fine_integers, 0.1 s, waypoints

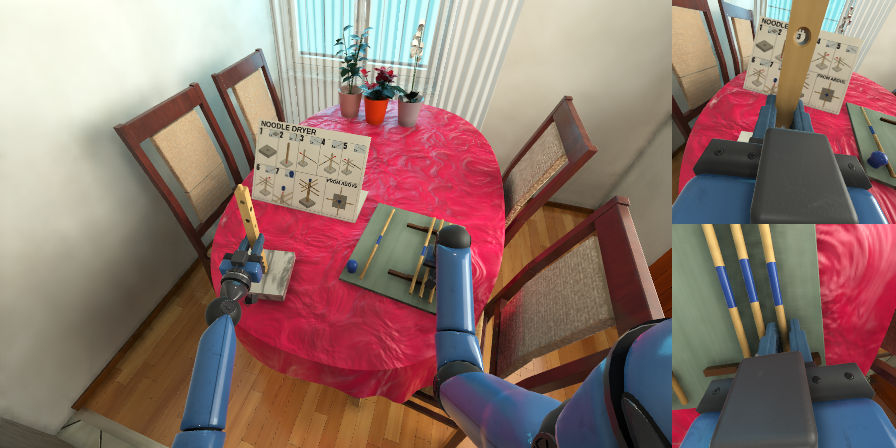R 571 -451 30, 24 -19 -95, -62 -78 0, 18. L 710 52 166, 93 -36 0, -36 -93 0, 23. Base. Head -14 45. Camera 110 -20 782, 69 -18 -70, -25 -97 0
57147,-45092,2972,28418,-9893,4506,1846,71023,5245,16641,20207,-3772,20162,2320,0,0,0,-2496,7798

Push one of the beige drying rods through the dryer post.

57147,-45092,2972,28275,-9922,4521,46,71016,5259,16659,20262,-3809,20176,0,12,46,12,-2490,7800
